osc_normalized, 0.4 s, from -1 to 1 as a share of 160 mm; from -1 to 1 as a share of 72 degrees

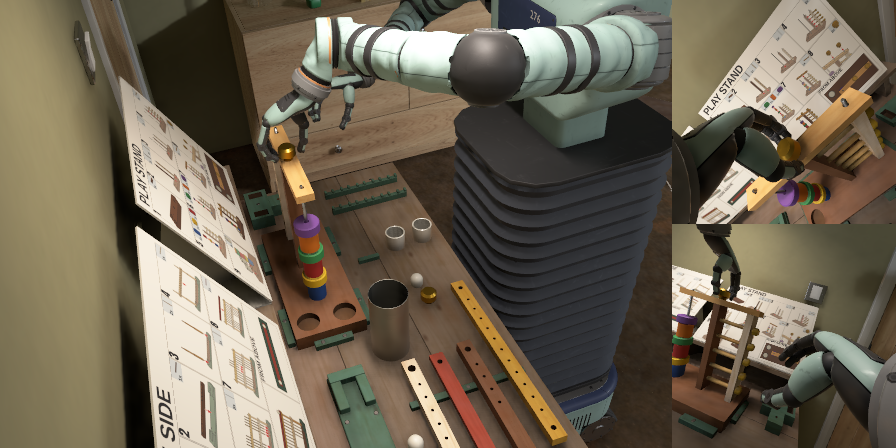R 418 -164 210, 46 54 -71, 86 -8 50, 46, tips 12 10 105, 18 69 105, 4 68 105. L 549 41 297, -1 0 -100, -100 2 1, 34, tips 13 -17 104, 19 -62 105, 3 -63 105. Base. Camera 691 941 882, -18 -75 -64, -95 30 -9

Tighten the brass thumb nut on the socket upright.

[0.000, -0.004, 0.000, 0.000, 0.000, 0.000, -0.14, 0.000, 0.000, 0.000, 0.000, 0.000, 0.000, 0.000, 0.000, 0.000, 0.003, -0.009, 0.000, 0.002, -0.003, 0.114, 0.19, 0.000, 0.000, 0.000, 0.000, 0.000, 0.000, 0.000, 0.000, 0.000, 0.000, 0.000, 0.000]
